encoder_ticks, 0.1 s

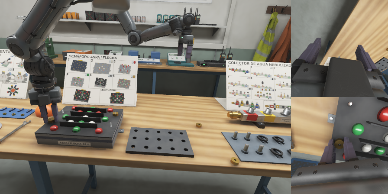R joints -53 59 -83 95 52 -21 146, -280 -353 70, 0 0 -100, 100 6 0, 25. L joints 24 -11 -39 89 16 -115 25, 461 -51 271, 0 0 -100, 0 -100 0, 94. Torso joints 689. Base. Camera -104 -979 399, 30 88 -38, 95 -30 4
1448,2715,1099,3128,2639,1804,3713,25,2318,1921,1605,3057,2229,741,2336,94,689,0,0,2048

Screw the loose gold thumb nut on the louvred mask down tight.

1449,2714,1098,3127,2638,1803,3711,40,2318,1921,1605,3057,2229,741,2336,94,689,0,0,2048
